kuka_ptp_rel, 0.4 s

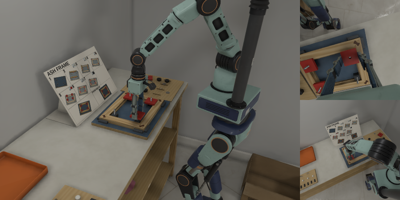R joints -76 34 -30 112 25 41 15, 311 356 78, 1 0 -100, -27 96 0, 57. Torso joints 402. Base. Camera -371 1191 772, 51 -70 -50, -80 -61 4

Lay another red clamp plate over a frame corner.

PTP_REL {A1 1.66, A2 2.40, A3 1.89, A4 -0.06, A5 1.41, A6 -2.27, A7 -1.62}
GRIP(48.4)
